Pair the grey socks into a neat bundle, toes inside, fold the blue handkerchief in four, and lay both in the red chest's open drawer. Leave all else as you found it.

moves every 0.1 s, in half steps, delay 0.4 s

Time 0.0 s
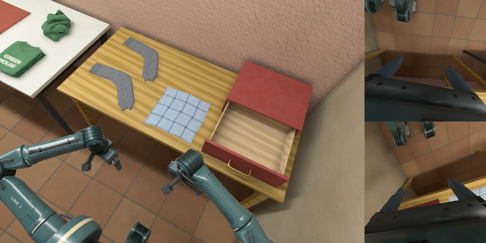C560 R515701302500600500419500558110e561657244 L437723330500600500418500558110e368671301

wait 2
L498500501
L497500504499498498500
L496500505498496497500e496508497
L494500506498494497500e493510495
L492500507500492496500e493516495
L493500508499492494500e491522496
L494502510496492493500e492524498
L494504510495490491500e491528496
L495504512495490491500e492532498
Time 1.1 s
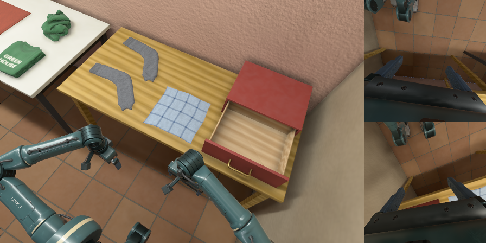C560 R515701302500600500419500558110e561657244 L436723331502600499417502556110e367672301

L499504510495492491500e497532502
L501506511493494492500e502534508
L506506510492494490500e502538512
L511506512492494490500
L517506511492496490500
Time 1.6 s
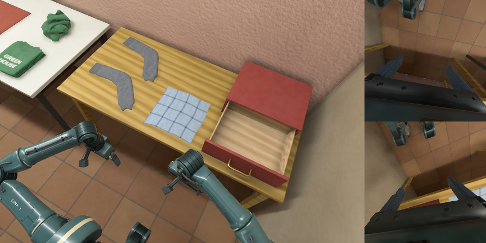C560 R515701302500600500419500558110e561657244 L435724333509600497413510549110e364679300

Re500500500 L522506511493500492500e516536521
L529502511493502492500e520530528
L534498511494504494500e525524529
L535498510495504496500e528518530
L537494509496506497500e535512533
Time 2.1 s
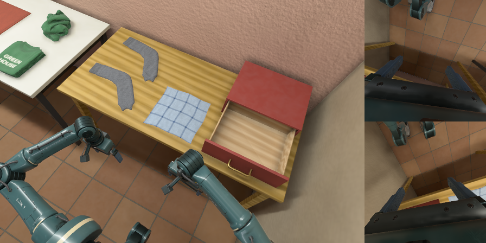C560 R515701302500600500419500558110e561657244 L437725336517598491412520543110e366689303

L538488511498506501500e537510534
L540486510501508502500e540498535
L540484510502508503500e535492531
L538478511502508503500e541484532
L534476511504508507500e536480528
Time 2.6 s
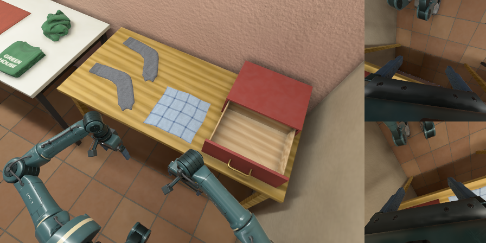C560 R515701302500600500419500558110e561657244 L445725339521597486414525545110e373695310

L531474510507508508500e535474526
L528472509507506508500e533474523
Re502496499 L524472510508504510500e533470518
L519472510509504509500e528468514
L515472510509504509500e527468512
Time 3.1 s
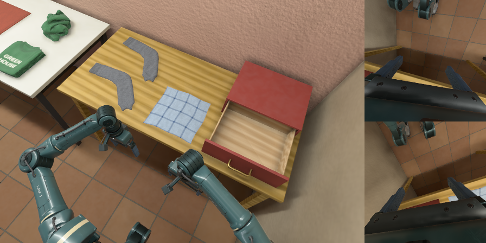C560 R515701302500600500419500558110e561657244 L456719342516598486417521552110e383692318

L512472509508504510500e520468507
L509476509507502508500e519466505
L508478507508500507500e516476505
L506480506507500505500e514482504
L503486505505500504500e510482501
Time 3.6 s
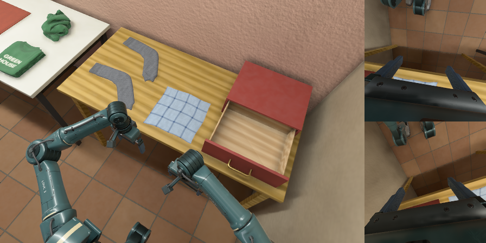C560 R515701302500600500419500558110e561656244 L462712344507599493418510557110e391685323

L502490503502500503500e507486501
L501494502e505494502
L500498500501500502500e500498500
hold
hold
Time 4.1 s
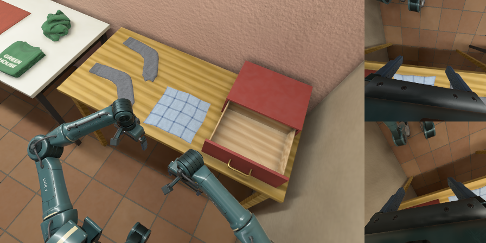C560 R515701302500600500419500558110e561656244 L463706346501600499418501558110e395678324

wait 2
B502503501
B506506501
B509510502
B512513502
B514517503
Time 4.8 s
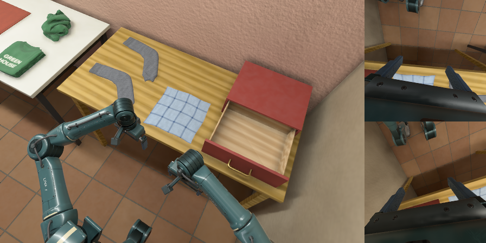C560 R515701302500600500419500558110e561656244 L464706346500600500418500558110e396677324

B517520504
B519523504
B522525505
B524527505
B526530506
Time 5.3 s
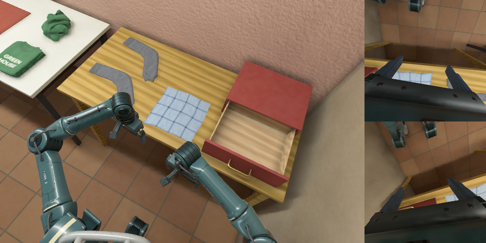C560 R513701308500600500418500558110e559656252 L461706352500600500418500557110e393677331

B528533506
B530535506
B531536506
B532537507
B533539508
